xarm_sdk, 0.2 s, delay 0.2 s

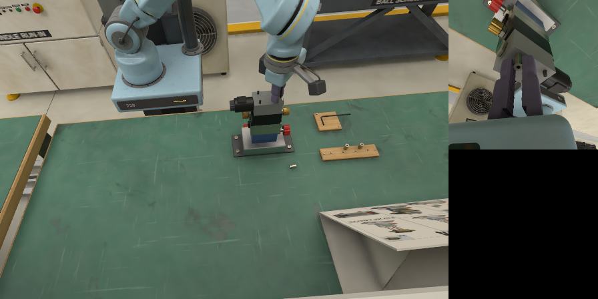R 443 411 218, 0 1 -100, 77 -64 0, 9. Base. Camera 873 286 654, -56 -1 -83, 7 100 -5
arm.set_servo_cartesian([443.0, 410.8, 217.6, -179.8, -0.4, 49.9])
arm.set_gripper_position(109)
base.move(0.0, 0.0, 0.0)

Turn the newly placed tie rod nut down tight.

arm.set_servo_cartesian([446.9, 414.9, 215.8, -180.2, -0.4, 87.0])
arm.set_gripper_position(286)
